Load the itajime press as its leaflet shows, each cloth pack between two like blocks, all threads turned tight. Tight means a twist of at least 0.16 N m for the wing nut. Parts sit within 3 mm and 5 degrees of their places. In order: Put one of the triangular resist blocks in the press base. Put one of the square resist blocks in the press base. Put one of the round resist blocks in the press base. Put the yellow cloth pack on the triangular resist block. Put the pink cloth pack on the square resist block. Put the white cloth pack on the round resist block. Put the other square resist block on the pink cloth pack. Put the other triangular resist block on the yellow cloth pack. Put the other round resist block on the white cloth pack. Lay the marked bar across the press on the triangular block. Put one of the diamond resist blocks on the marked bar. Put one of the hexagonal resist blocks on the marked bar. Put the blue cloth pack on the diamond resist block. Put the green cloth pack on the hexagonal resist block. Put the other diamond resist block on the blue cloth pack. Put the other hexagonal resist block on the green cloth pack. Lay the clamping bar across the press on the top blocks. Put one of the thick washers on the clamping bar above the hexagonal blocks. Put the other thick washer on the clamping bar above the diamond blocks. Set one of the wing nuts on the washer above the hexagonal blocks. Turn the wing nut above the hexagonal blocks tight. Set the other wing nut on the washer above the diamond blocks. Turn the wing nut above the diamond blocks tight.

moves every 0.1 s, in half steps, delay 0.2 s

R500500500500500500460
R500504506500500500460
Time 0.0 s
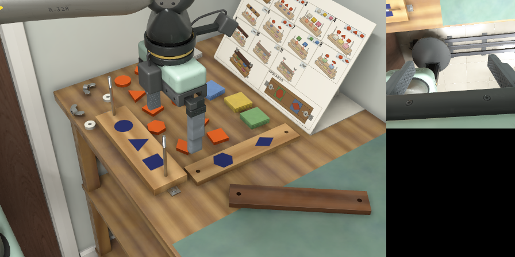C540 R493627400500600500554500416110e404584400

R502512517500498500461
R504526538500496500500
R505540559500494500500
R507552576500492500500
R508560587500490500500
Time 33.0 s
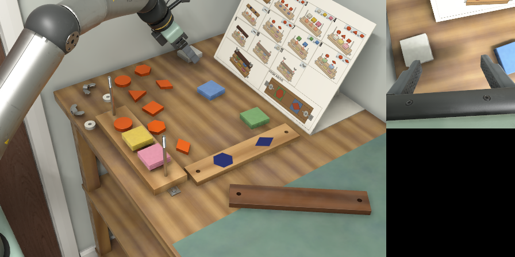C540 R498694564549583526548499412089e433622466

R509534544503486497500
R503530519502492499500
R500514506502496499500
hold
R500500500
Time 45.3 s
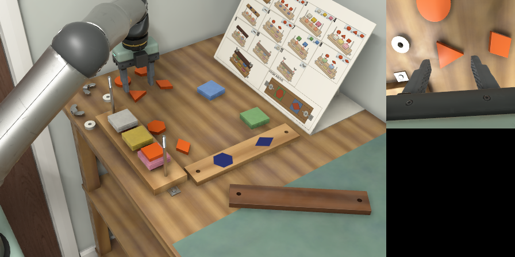C540 R464702531500600499589501546060e451620445

hold
R500512500500502500500
R500522500
R500524500
R500518500
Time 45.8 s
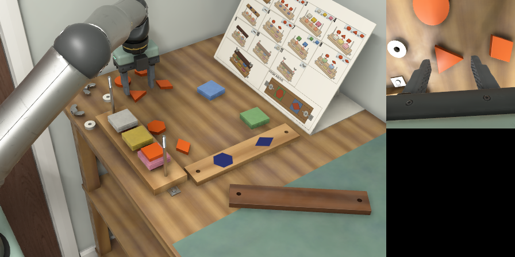C540 R464705531500600500589500545060e451621445

hold
R498504499500500500460
R498500499500500500460
R500500500500500500460
R500500500500500500490
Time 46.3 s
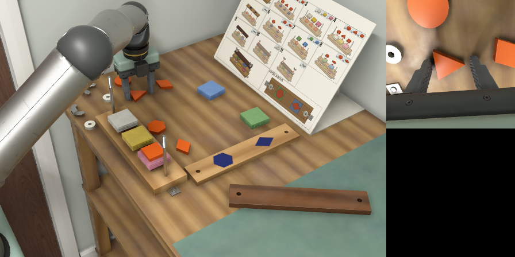C540 R464709531500600500589500545042e452622446

R500498500500500500490
R500488500500500500490
R501472498e501492490
R503454490500498500500
R504440478
R504440460500498500500
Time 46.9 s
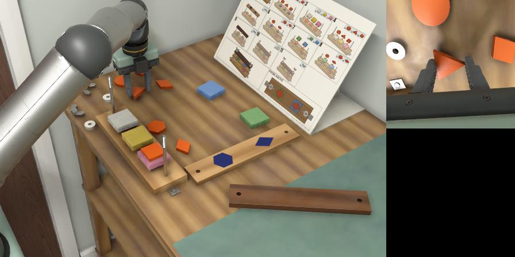C540 R464705530500600500589500545042e452621445

R505450441500496500500
R509464420500494500500
R511474406499494502500e488456414
R511480395499494502500e483458409
R512482392500494500500e475458408
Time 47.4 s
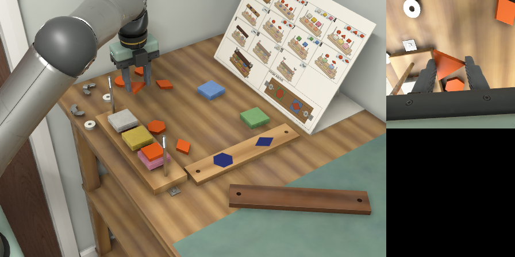C540 R465692515501600500588499548042e448610431

R511486389498494499500e467462413
R512494393498494501500
R509506411
R508520432500498500500
R504534460500498500500
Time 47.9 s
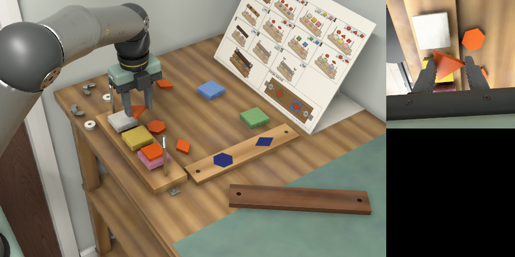C540 R468688485500600500585500553042e441599407

R503538482
R502530494
R501520498
hold
hold
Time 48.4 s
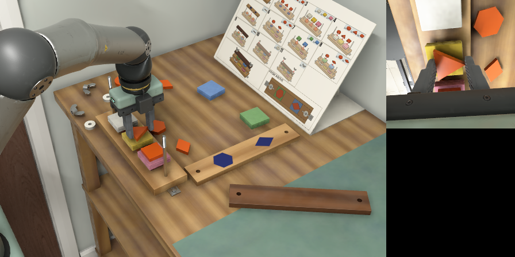C540 R469696477500600500584500554042e439598401

hold
hold
R500502500500500500511
hold
R500500500
hold
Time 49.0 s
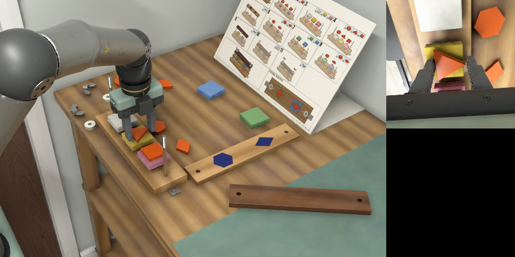C540 R469697477500600500584500554053e440599401

R500492500
R500480500
R499466510
R499458529
R498464555501502502500e516510525
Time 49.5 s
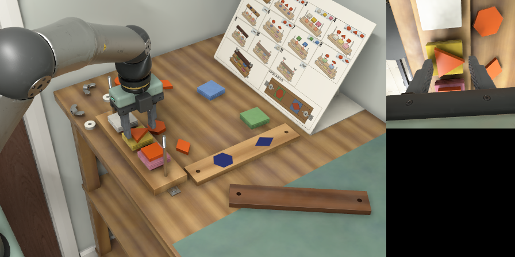C540 R469694478500600500584500554053e439598401

R496482586505504503500e537526547
R495498606507504504509
R488506615507504504500
R479510617507506504500
R471510618507506504500
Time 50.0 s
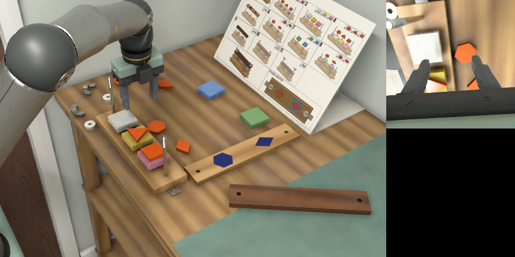C540 R468688499498600504586500552062e444602411

R461508616509506505500e516540581
R456506612509506505500e508538579
R454510604508504502500e498534576
R456518594508504502500
R465532576508504502500
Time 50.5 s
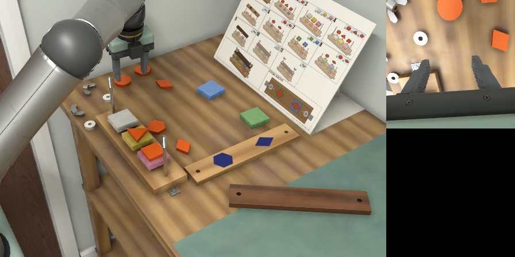C540 R458691530494599511588501547062e450613434

R475548555506504502500
R483550533
R494542515
R499526504502500501500
R500512500
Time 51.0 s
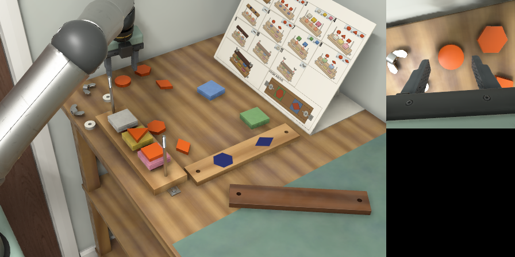C540 R451701546492599515589500545062e449622450

hold
hold
hold
R500512500
R500522500
R500524500
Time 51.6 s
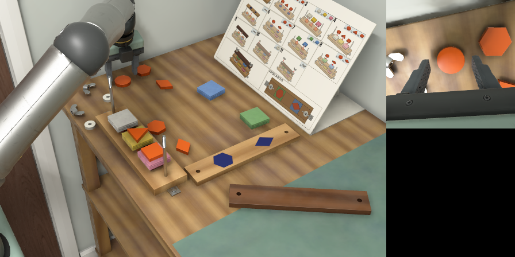C540 R451704546492599515590500545062e450623450

R500518500
R500510500
R500504500500500500460
R500500500500500500460
R500500500500500500460
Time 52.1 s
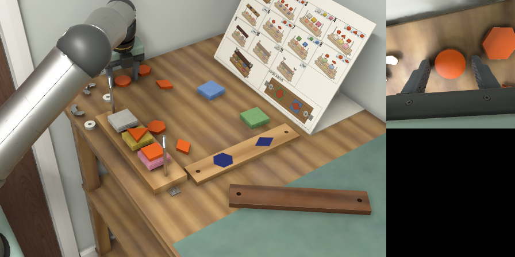C540 R451709546492599515589500545062e451625451

R500500500500500500490
R500498500500500500490
R500488500500500500490
R501474498
R508458486500502500500e502484478
R517448467
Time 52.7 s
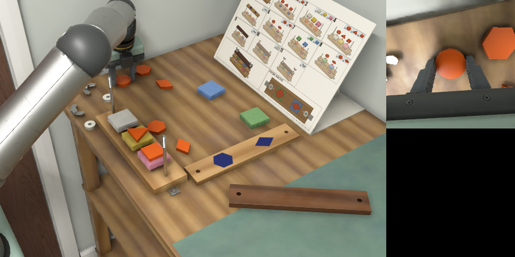C540 R451708546492599515589500545045e450624451

R529448444500504500500
R539454423500506500500
R547464409500506500500
R549468403499508502500
R547470403498508501500e496466414
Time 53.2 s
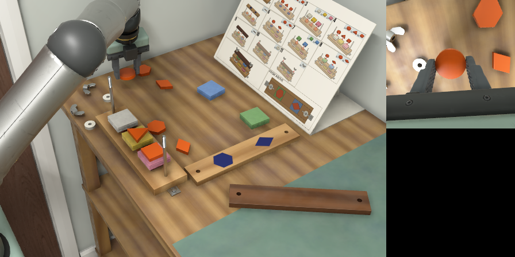C540 R457695535493598516591500542045e450615438

R542472404498508499500e491470417
R528478410500506500500e481468423
R509482418499506502500
R483488431
R463496445498504499500
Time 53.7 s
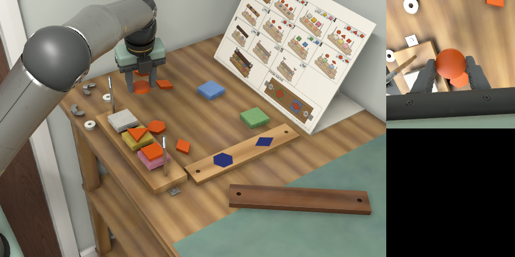C540 R468687508494598517594500535045e448605415

R453514459500504500500
R453532467500504500500
R470542480
R486542492
R496534499
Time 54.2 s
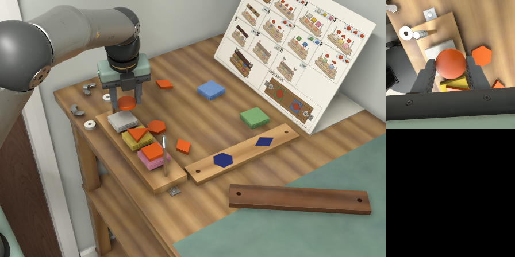C540 R459689494495598517595500531045e437597404

R500520500
R500510500
hold
hold
R500502500500500500511
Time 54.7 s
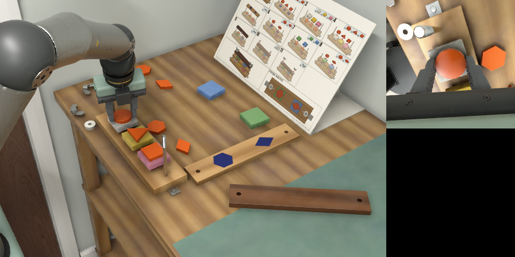C540 R457697493495599516595500531045e438598406

hold
hold
hold
R500492500
R500478500e498498491
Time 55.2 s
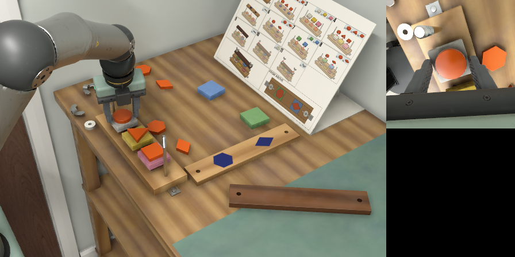C540 R457697493495599516595500531056e438598406

R509468498500504500500
R524462494498512499500
R549466486496522499500
R576482479496532501500
R598498474496542501517
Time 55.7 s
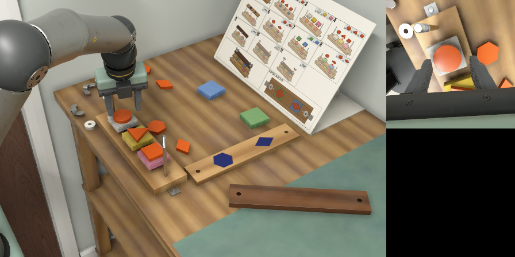C540 R460691492496599516596499527056e437596404

R609510471494554500500
R613516470492562500500
R614516468490566499500
R612516468491566502500e544534522
R612516468493566502500e551542520
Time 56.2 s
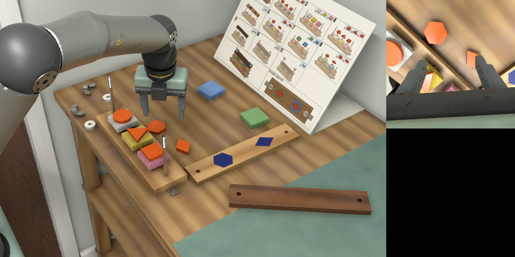C540 R486690485501599511598501483073e441599406

R612518468493564504500
R610520469493560504500
R600528473495550503500
R580538478496538501500
R556540486498526501500
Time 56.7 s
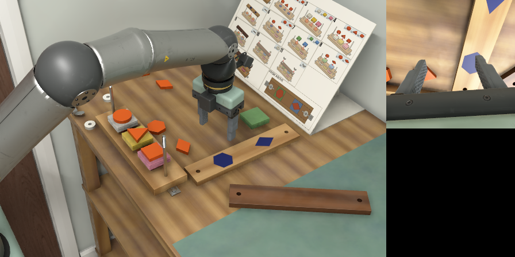C540 R517695476501600502570501429073e455612413

R526536495499514502500
R509524498500506500500
hold
R500502500
hold
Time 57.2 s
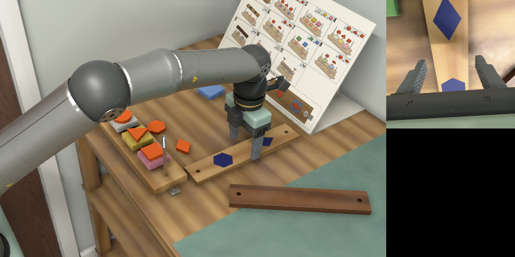C540 R530704472499600500552500415073e463622417

hold
R500510500
R500522500
R500524500
R500516500
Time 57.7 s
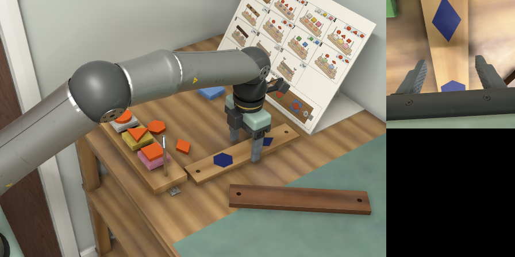C540 R530706472500600500552500415073e463622417

R500508500
R500502500500500500460
R500500500500500500460
R500500500500500500460
R500500500500500500490
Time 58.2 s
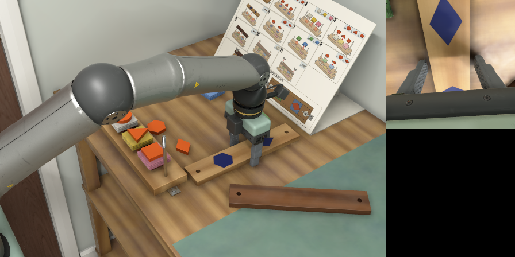C540 R530709472500600500552500415056e464623417

R500498500500500500490
R500486500500500500490
R502470501501502498500
R507444504501512498500
R512424509500522500500e492492508
R511420511499530502500
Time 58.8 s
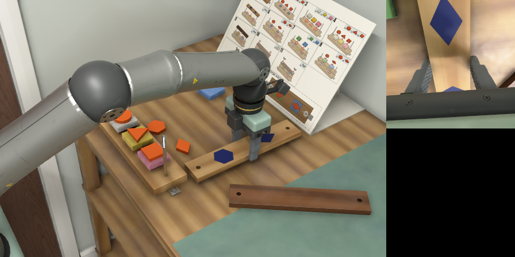C540 R530704472500600500551500414055e463622417

R506428510500534500500
R481436507500536500500
R452444508500542500500
R426456505500552500500
R406464504500560500500
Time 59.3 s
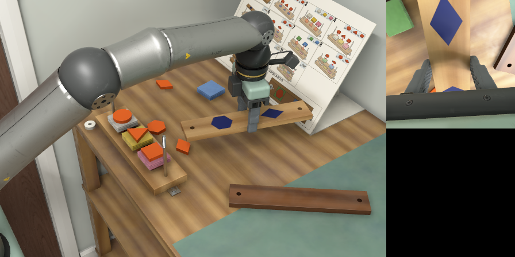C540 R529684475500600500522500402055e459618420

R392468500500566500500
R388472501499570502500
R385474503499572502500
R387474503499570502500
R388472501500562500500
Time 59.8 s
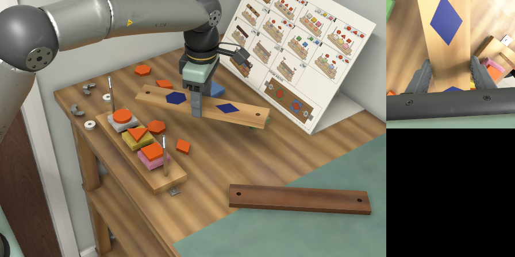C540 R502676476500600500461500408055e438598418

R390476502499556502500
R402486503499544502500
R421498502499532502500
R448510501500518500500
R477516502500508500500
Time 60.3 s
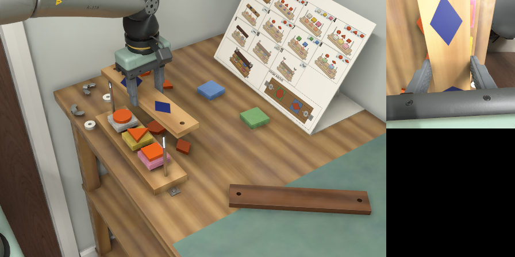C540 R473670476500600500420500440055e412587416

R494512500499504502500
hold
hold
hold
R499500502
R501502502
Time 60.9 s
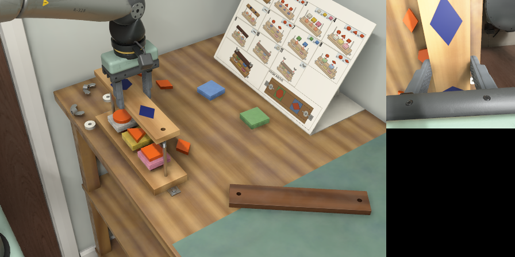C540 R468673476500600500416500446055e408585415

R501506502501500498500
R500508500
R498512499
R500518500
R500530500
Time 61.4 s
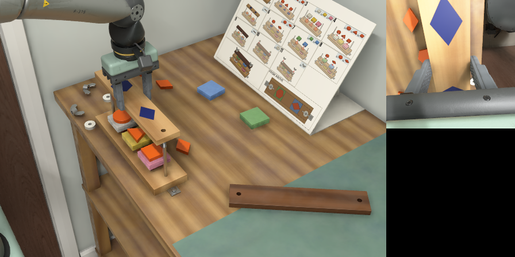C540 R468674477501600500416500446055e408585415

R500544500e523506500
R500556500
R501558498
R499550502
R500540500
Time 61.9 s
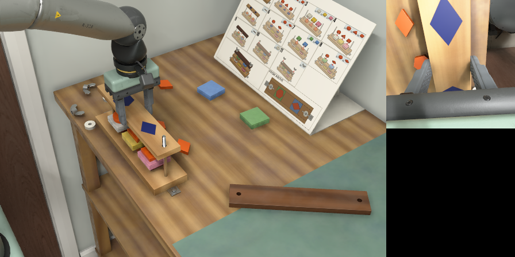C540 R468686477500600500416500446055e413587416

R500526500
R500516500
hold
hold
hold
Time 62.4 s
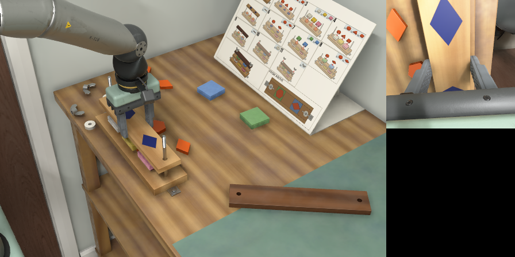C540 R468694477500600500416500446055e417588418

R501502498500500500511
hold
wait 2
R500498500
R500488500
R501474502500498500500
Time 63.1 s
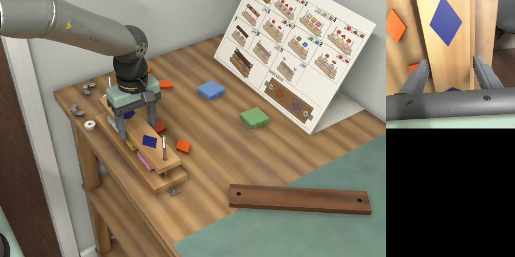C540 R468695477500600500416500446066e418589418

R511458507500494500500
R523450514500490500500
R544462528500482500500
R564484538500476500500
R576506526499474502500
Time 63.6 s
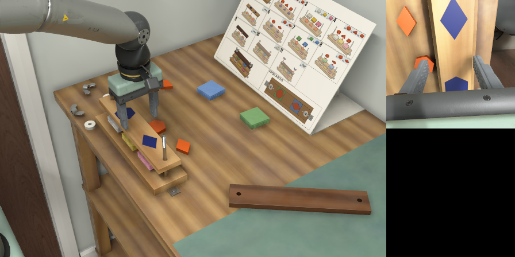C540 R470686478500600501418501442066e416588417

R573520507500474500481
R564536486501474498500
R551550472500474500500
R536564472500476500500e544524491
R521570483500480500500e541522494
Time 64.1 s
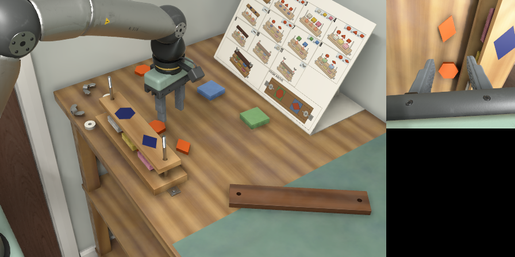C540 R489688482500600500435500424047e432595421

R508556492501488498500e527516501
R502536499501494498500
R500516500
hold
hold
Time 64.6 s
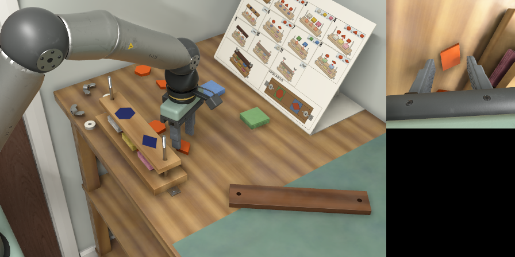C540 R494704478500600500447500415047e441600420

hold
R500512500
R500522500
R500524500
R500518500
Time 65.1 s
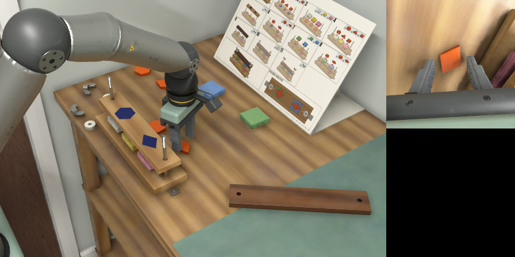C540 R494706478500600500447500415047e441601420

hold
R499502502
R499500502500500500460
R500500500500500500460
R500500500500500500469
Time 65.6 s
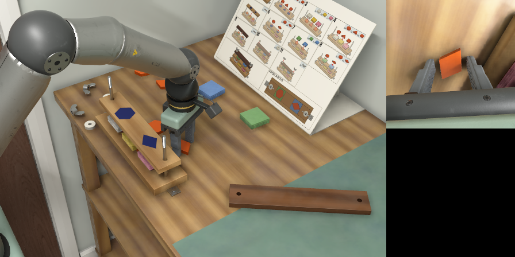C540 R494709478500600500447500415044e443602421

R500500500
R500498500
R500486500
R500472500
R497446497500496500500
R490424491500492500500
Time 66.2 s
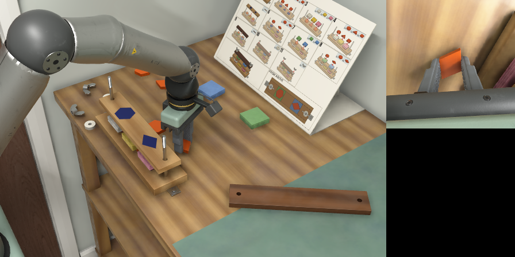C540 R494707478500600500447500415030e442602421

R479418484500492500500
R471426478499490502500
R457444468499490502500
R447462457500490500500
R441482455498490499500
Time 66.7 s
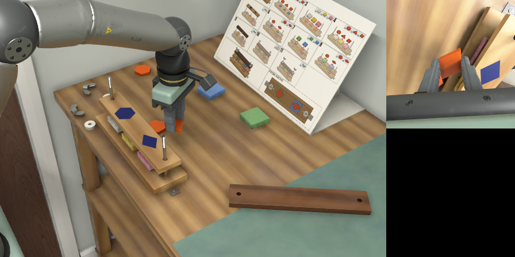C540 R489688474500600501454500411030e431594416

R445500458498492501500
R464522472499494502500
R485534486e502502492
R495532497e516506496
R498522499
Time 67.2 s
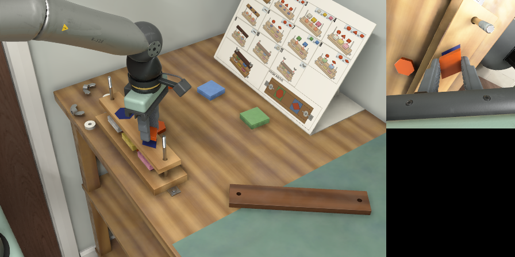C540 R476687464500600500461500408030e415587411

hold
hold
hold
R500500500500500500511
hold
hold
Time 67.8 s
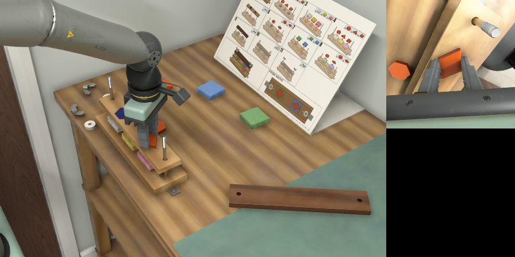C540 R476691464500600500461500408030e418588411

hold
R502498501
R502486501
R499472504500496500500
R499466518500482500500
R503468536500464500500
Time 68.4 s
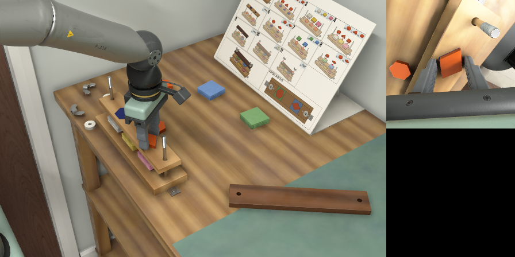C540 R476690464500600500461500408041e417587411

R504486555500440500500
R502504569500422500500
R503520575500414500500
R501526573500414500518e567534520
R503536567500420500500
